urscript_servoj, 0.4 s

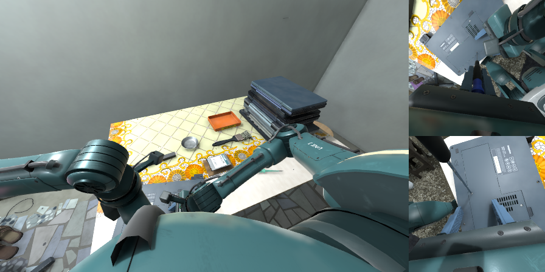R joints 59 31 -108 126 28 -51 35, 264 32 39, 15 55 -82, 97 -25 1, 66. L joints 80 30 -86 136 83 -96 39, 265 76 190, 1 1 -100, -92 -40 -1, 17. Torso joints 382. Base. Head -20 45. Camera 105 -28 573, 67 -24 -71, -34 -94 0
servoj([1.0278, 0.5469, -1.8775, 2.1971, 0.4917, -0.8850, 0.6109]) # right
rq_move(103) # right
servoj([1.3935, 0.5311, -1.4929, 2.3783, 1.4516, -1.6795, 0.6760]) # left
rq_move(217) # left
set_torso([0.382])
set_base([0.000, 0.000, 0.0000])
set_head([-0.3506, 0.7842])

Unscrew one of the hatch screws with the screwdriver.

servoj([1.0247, 0.5439, -1.8775, 2.1923, 0.4851, -0.8878, 0.6129]) # right
servoj([1.3271, 0.5233, -1.4492, 2.3795, 1.4169, -1.7219, 1.6794]) # left
rq_move(255) # left
set_base([0.000, 0.000, 0.0002])
